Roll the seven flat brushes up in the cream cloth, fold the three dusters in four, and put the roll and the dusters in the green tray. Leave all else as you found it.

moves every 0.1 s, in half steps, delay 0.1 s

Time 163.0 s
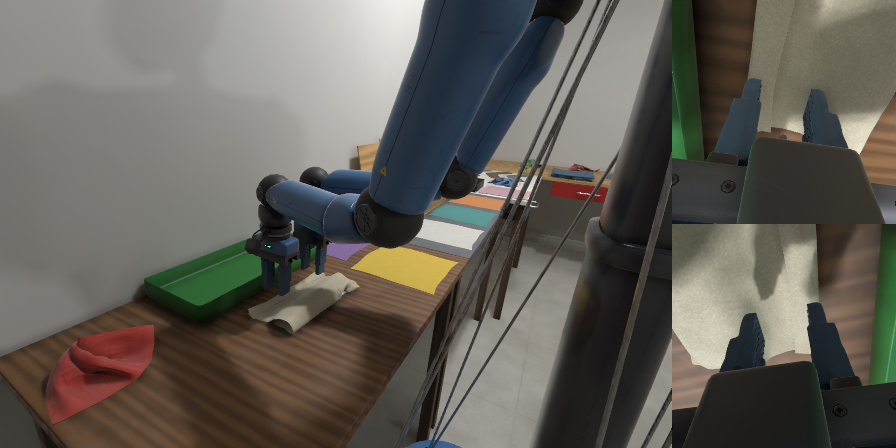C518 R489599456499600501416499554048e567532441 L470599428500600500584500446048e520533366

R537486473500500500512 L538486481501500502512
R534490475500500500500 L536488481
R529494478500500500506 L532494483500500500504
R527498482 L526500485
R524504485500500503505 L524504485500500500505
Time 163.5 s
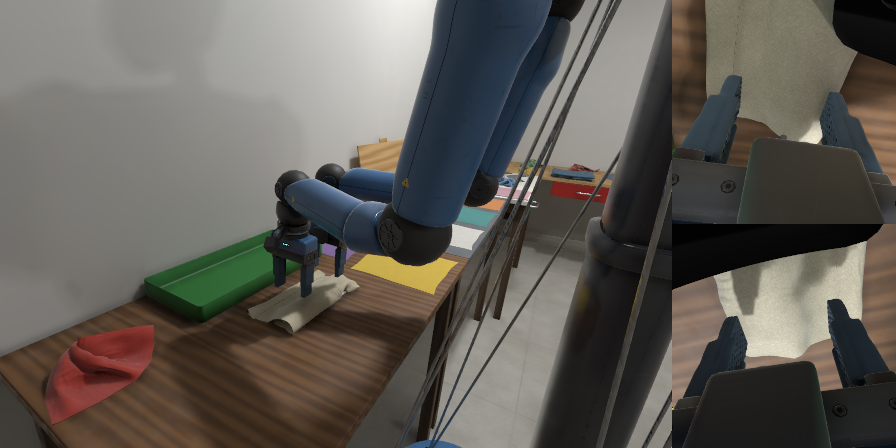C518 R497596450499600501416498554066e576535439 L478596424499600501584502446064e526535360

R522508486 L522506486
R520510487500500500505 L520510487501500502505
R517512490 L516512491
R510512493 L511514492
R506516495 L506516495
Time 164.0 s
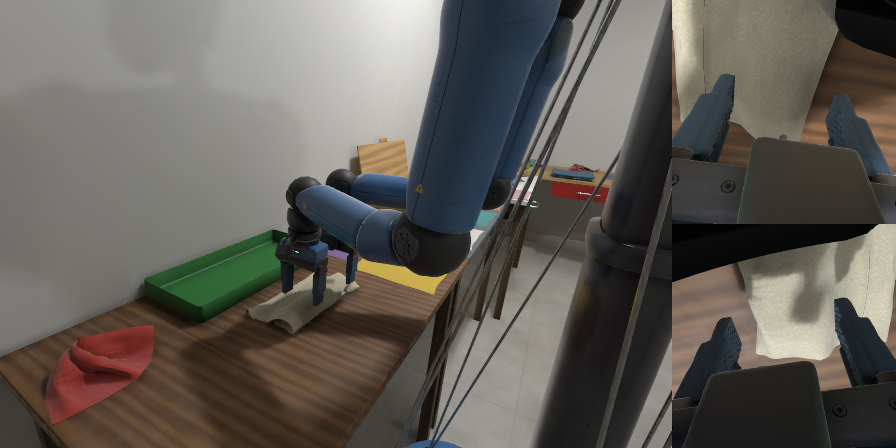C518 R502599446498600501416498554076e583536437 L484599420498600502584503446074e530536354

R503520498 L503518498
R502522499 L503522500
R502522499 L502524499
R502522499 L500520500
R500520500 L500518500
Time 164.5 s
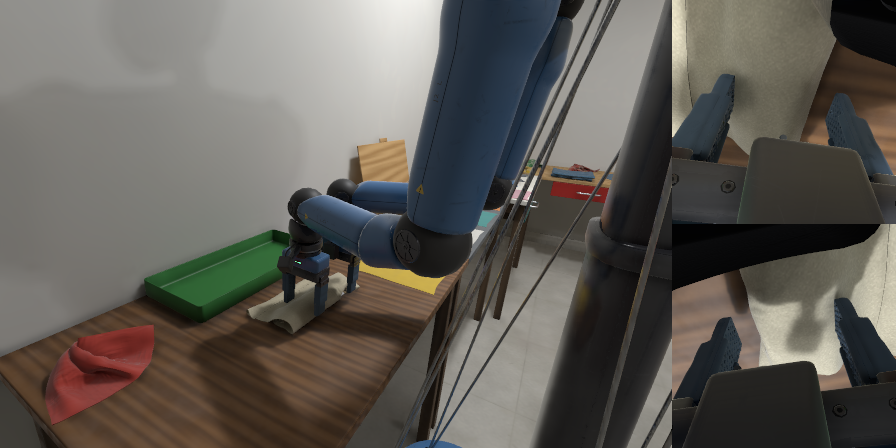C518 R503605446498600501416498554076e583536437 L484605420498600502584502446074e531536354

R500516500 L500514500
R500512500 L502512499
R500510500 L500510500
R501510502 L500510500
R503510500 L500510500
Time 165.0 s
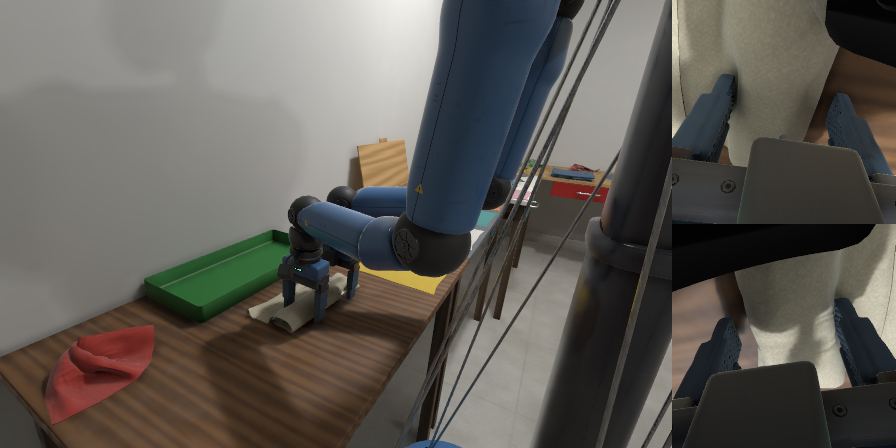C518 R503609446498600501416498554076e582536437 L484608420498600502584503446074e530536354

R502508499 L502512499
R500506500500500500500
R498506501 L502514499
hold
hold
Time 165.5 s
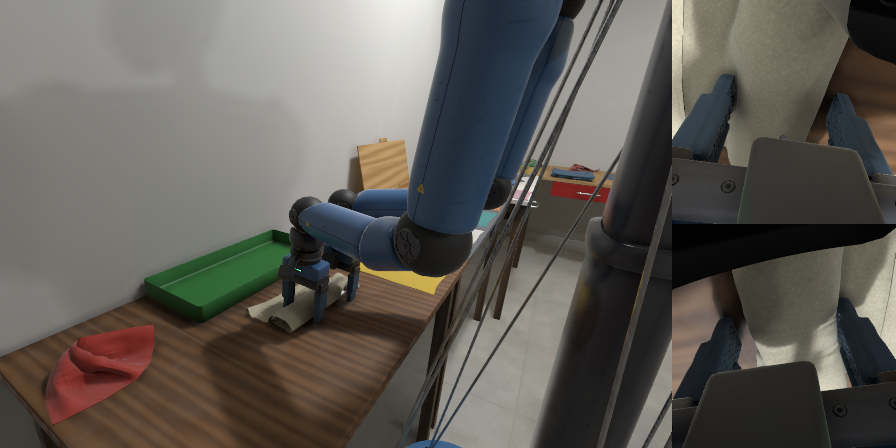C518 R503610446497600501416497554076e582536437 L484608421496600503584505447074e530536354

hold
L505512496
hold
hold
L505508496
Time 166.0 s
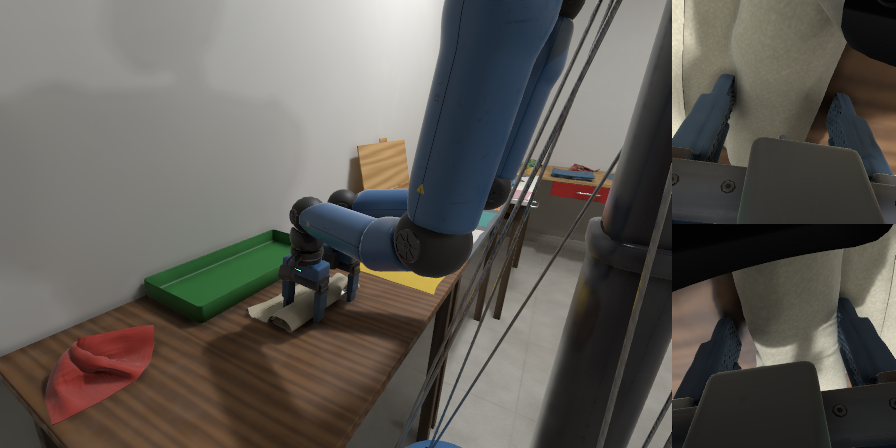C518 R503610446497600501416497554076e582536437 L484609421496600503584505447074e531536354

L505504496
L503500498
L502496499498502497505
L500496500
L497498502499500498510
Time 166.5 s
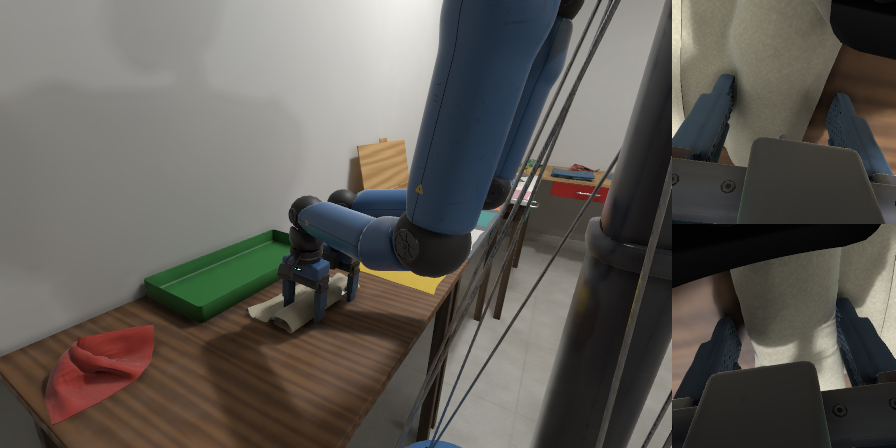C518 R503610446498600501416498554076e582536437 L484608420497600502584503446078e530536354

L495500504
L494500505500500500506
L494500502
L496500501
L498502501
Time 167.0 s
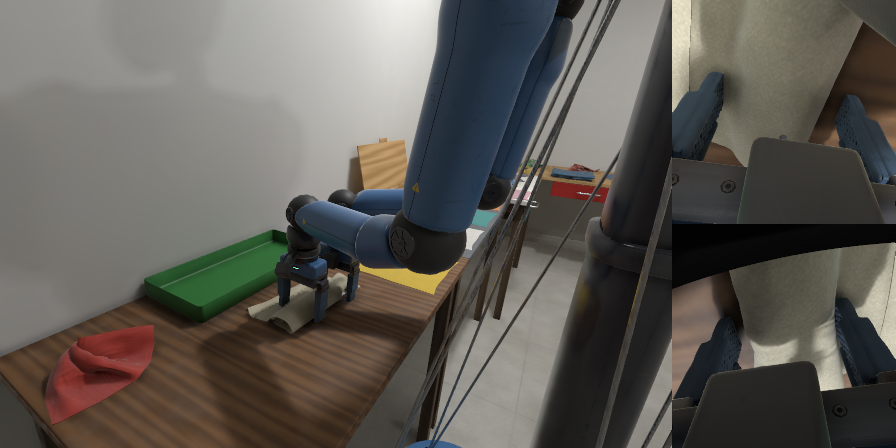C518 R503610446498600501416497554076e582536437 L483608421498600501584503446090e529536356

L498504501
L500506500
L500508500
L500508500
L500504500
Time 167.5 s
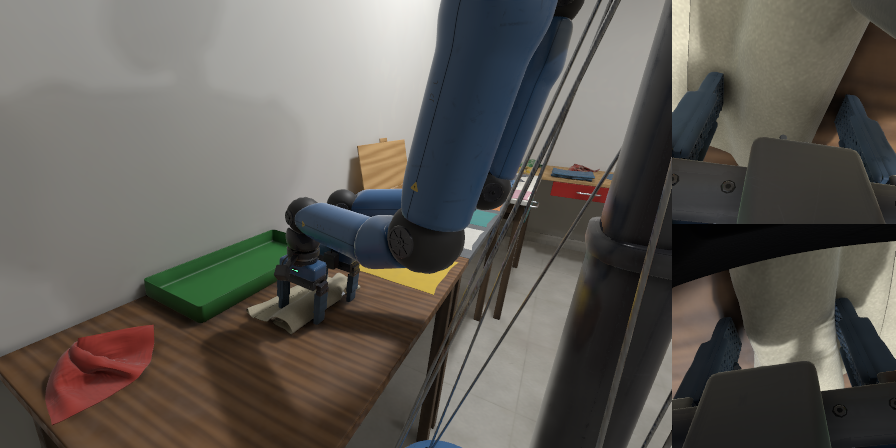C518 R503610446498600501416497554076e582536437 L483610421498600501584503446090e529536356

L500502500
hold
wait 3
R500500500500500500497 L500500500500500500497
hold
hold
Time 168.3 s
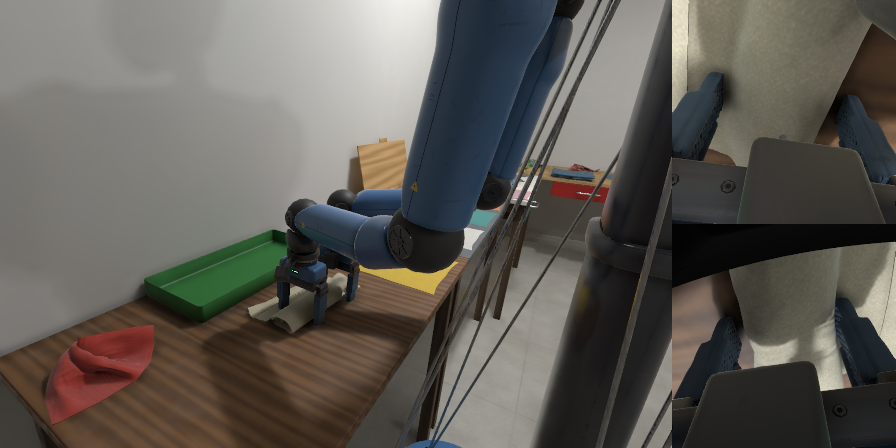C518 R503610446498600501416497554076e582536437 L482610421498600501584503446090e529536356

R498500501500500500497 L500500500500500500496
hold
L500500500500500500497
hold
R498500501 L500500500500500500497
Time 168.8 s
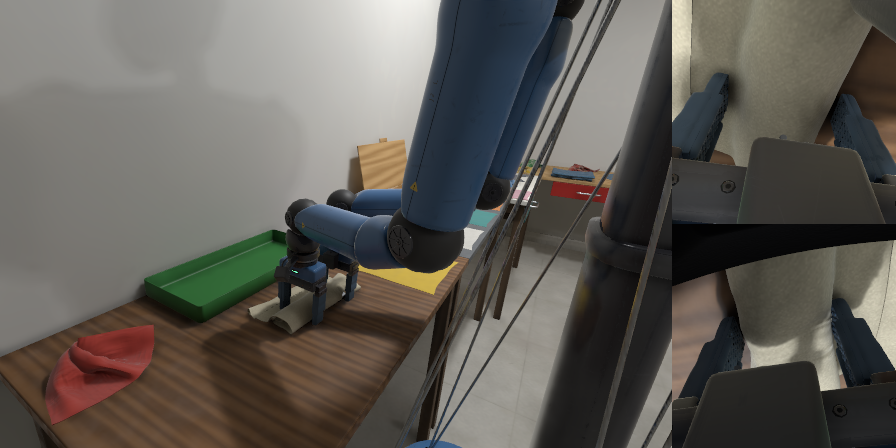C518 R503610446498600501416498554071e582536437 L482610421498600501584503446083e529536356

R496500501500500500497
R496498501500500500496 L500498500500500500497
R498498501
R498500501 L500500500500500500497
R498500501500500500497
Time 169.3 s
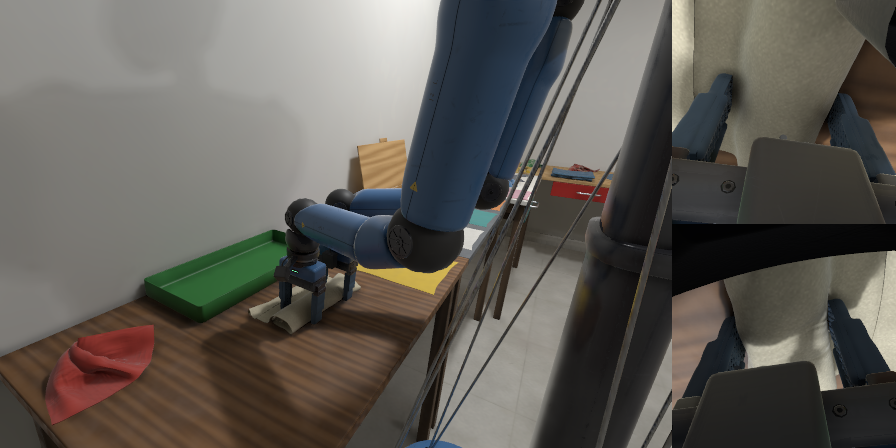C518 R502610446498600501416498554067e581536438 L482610421498600501584503446077e529536356

R498500501 L500500500500500500497
R498500501
L500500500500500500497
hold
hold
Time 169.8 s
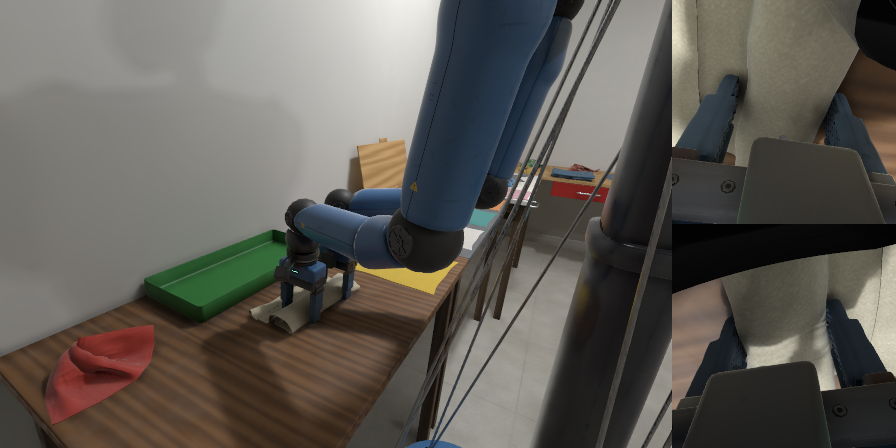C518 R501610447498600501416498554064e581536438 L482610421498600501584503446068e529536356

R500500500500500500497 L500500500500500500497
hold
R500500500500500500496 L502500499500500500497
hold
R500500500500500500497 L500500500500500500497
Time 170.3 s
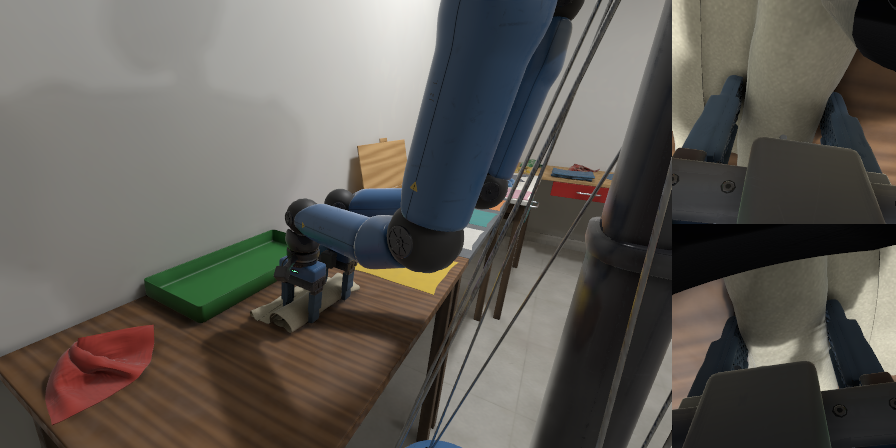C518 R501610447498600501416498554060e581536438 L482610421498600501584503446063e529536356

hold
R500498500500500500497 L500500500500500500497
hold
R500500500500500500497 L500500500500500500497
hold
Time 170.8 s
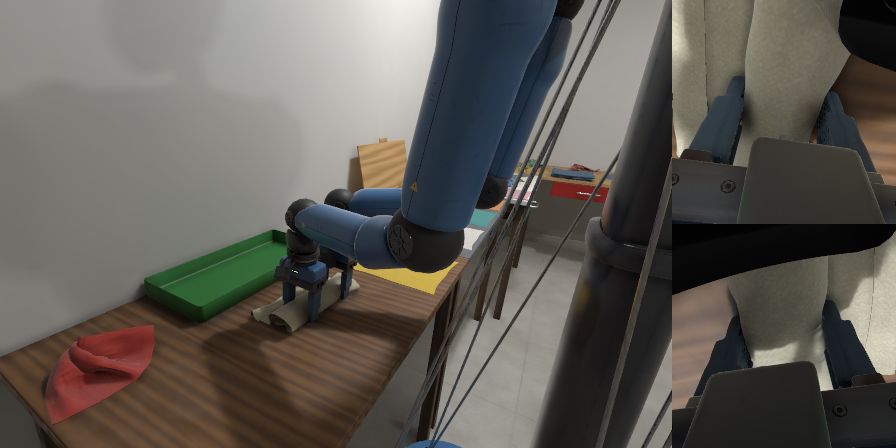C518 R501610447498600501416497554055e581536438 L482610421498600501584503446057e529536356

L500500500500498500497
R502500499500500500497
L500500500500500500497
hold
hold
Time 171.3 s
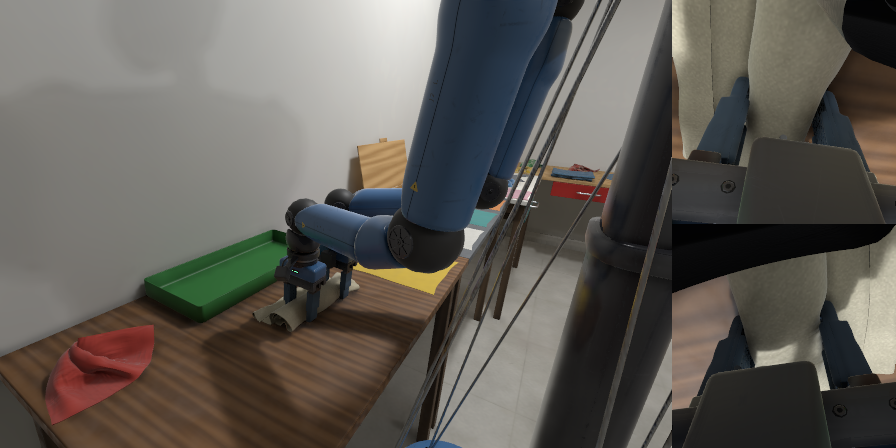C518 R501610447497600501416497554052e581536438 L482610421497600501584503446050e529536356

hold
hold
hold
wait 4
R500500500502498503500 L500498500502500503500
R500498500506498508500 L500498500506500508500
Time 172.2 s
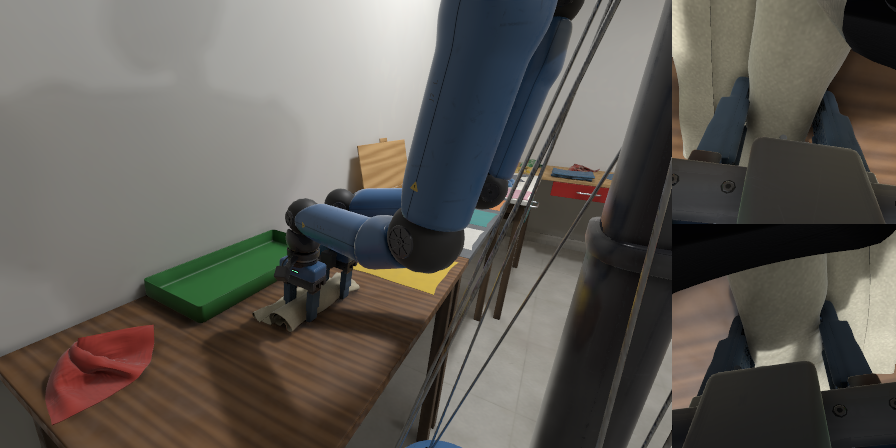C518 R501610447497600501416497554052e581536438 L482610421498600501584503446050e529536356

R500496500508500511500 L500496500508498511500
R502494499510500513500 L500494500510498513500
R502492499511498514500 L500492500509500516500
R502492499509498516500 L500492500510500517500
R502490499510500517500 L503492500512498516497
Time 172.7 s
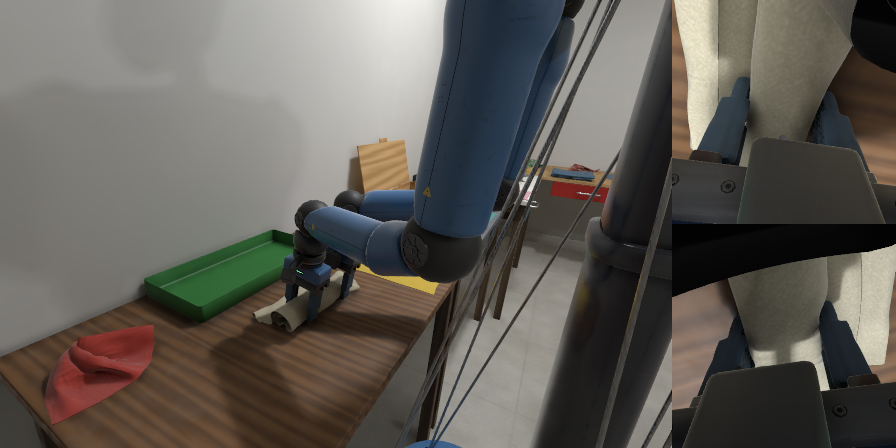C518 R501609447485598510417482553051e589537436 L483609421485598509583517446050e534537349

R502490499512500519500 L503490500513500518496
R500490500513498520500 L502490499513500520508
R502490499513498520500 L503490498514500522500
R502490499514500522497 L503492498514500522508
R502492499514500522496 L503492498513500520500
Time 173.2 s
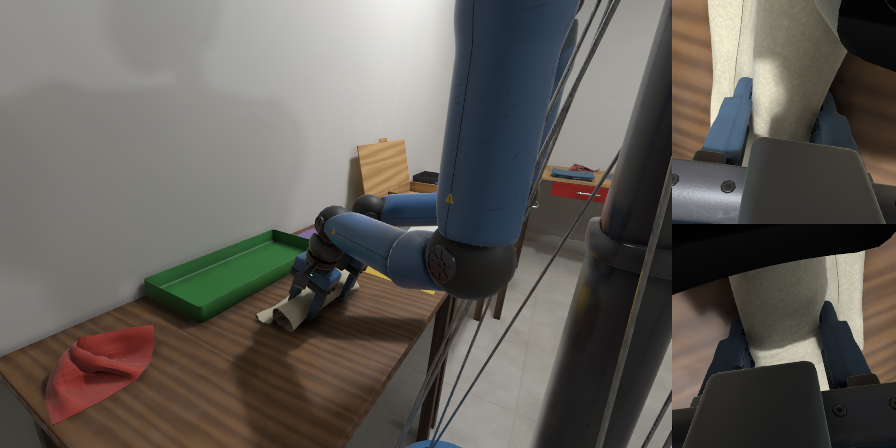C518 R502606446468592521422461549051e600537436 L483606421468592521578539450048e540536338

R502492499513500520508 L503492498513500520500
R502492499514500522500 L503492498514500522500
R502492499514500522500 L503492498514500522497
R506494498514500522497 L502490499514500522500
R504492499514500522500 L503492498514500522497
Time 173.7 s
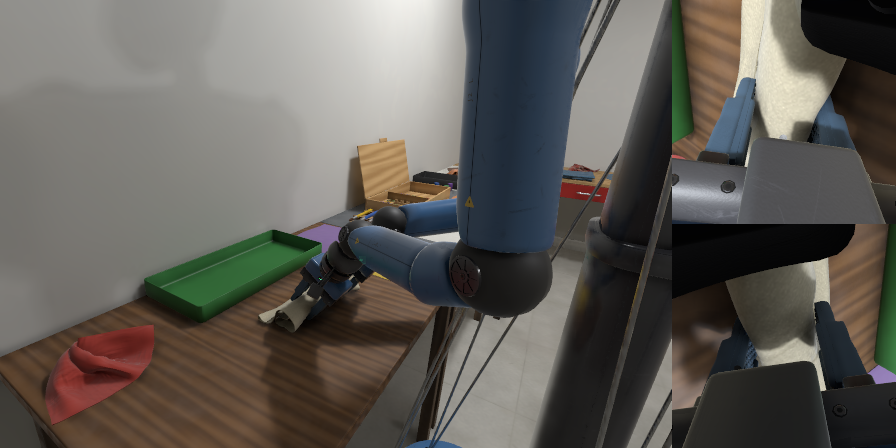C518 R502604446452582532431442543048e607536438 L484604421452582531569558456044e542535331

R504492499513500520500 L505492496514500522500
R502492499512500519497 L505492496513500520497
R502496499507500512500
R500498500502500503497 L500498500502500503497
R500498500500500500500
